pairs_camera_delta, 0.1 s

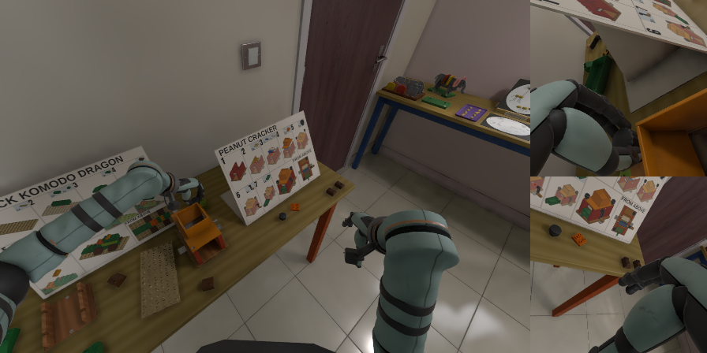R 202 151 478, 0 73 68, 4 -68 73, 81, tips 13 -10 103, 18 89 104, 3 90 105. L -225 78 670, 1 71 71, -52 61 -60, 18, tips 13 -24 105, 18 -54 105, 3 -55 105. Base. Head 2 40. Camera 1417, 0 -71 -70

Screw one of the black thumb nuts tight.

R: position x=+0 y=+0 z=+0 | L: position x=+0 y=+0 z=+0 rotation rx=+0.0 ry=+1.8 rz=+1.7 grip=-15 thumb thumb_x=+2 thumb_y=-22 thumb_z=-8 index index_x=-1 index_y=+13 index_z=-4 middle middle_x=+0 middle_y=+8 middle_z=-3 | base forward=+0 left=+0 turn_left=+0.0
